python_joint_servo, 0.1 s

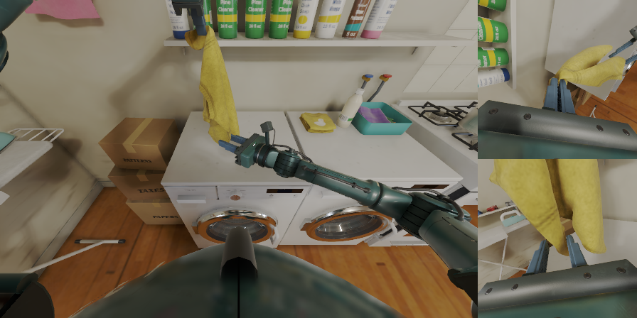R joints 51 35 -71 105 4 -11 55, 525 40 1032, 57 82 -6, 82 -58 -1, 33. L joints 116 21 -75 79 75 -98 -35, 566 83 1317, 64 0 -77, -77 2 -64, 3. Torso joints 428. Base. Head 0 45. Camera 111 0 1358, 71 0 -71, 0 -100 0
right.servo_j([0.886, 0.612, -1.237, 1.838, 0.072, -0.195, 0.962])
right.gripper.move(0.033)
left.servo_j([2.019, 0.358, -1.305, 1.387, 1.314, -1.703, -0.608])
left.gripper.move(0.003)
torso.move(0.428)
base.move(0.000, 0.000, 0.000)
head.move(0.000, 0.784)

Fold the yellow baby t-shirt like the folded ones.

right.servo_j([0.888, 0.609, -1.238, 1.833, 0.073, -0.194, 0.962])
right.gripper.move(0.023)
left.servo_j([2.019, 0.359, -1.305, 1.387, 1.314, -1.703, -0.607])
left.gripper.move(0.000)
